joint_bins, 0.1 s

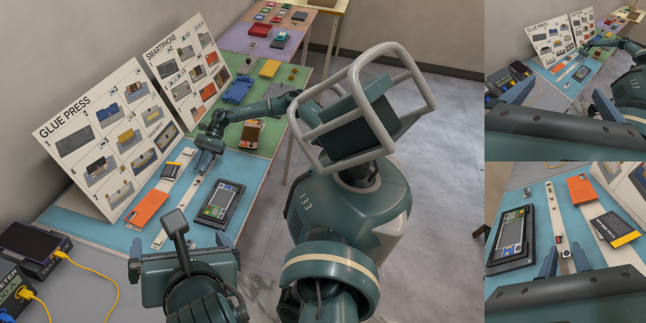R joints 69 61 -90 69 -33 64 -98, 513 -296 35, 12 81 -57, 99 -15 0, 29. L joints 58 96 0 108 -36 86 -24, 293 314 492, 47 -72 -50, -87 -48 -12, 110. Torso joints 488. Base. Camera 138 585 932, 18 -72 -67, -96 -27 4

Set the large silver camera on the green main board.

127 128 128 127 128 128 127 30 128 128 128 128 128 128 128 255 128 128 128 128
